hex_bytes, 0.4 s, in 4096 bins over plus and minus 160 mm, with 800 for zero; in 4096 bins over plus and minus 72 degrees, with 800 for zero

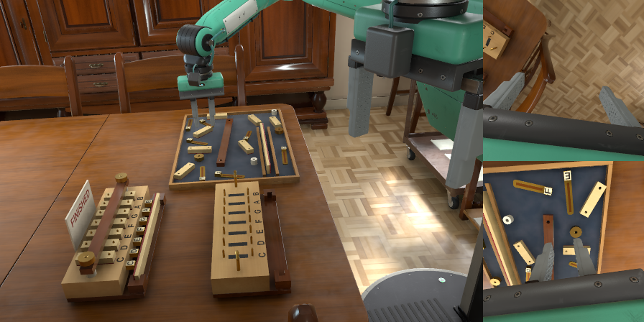R -122 440 1034, 0 100 0, -99 0 -15, 29. L 142 189 362, 0 100 0, 48 0 -87, 110. Base. Camera 576, -3 48 88, 100 6 0

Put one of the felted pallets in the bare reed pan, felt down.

8BC9579568018009D4BB87FE8087FE800800800000800800800
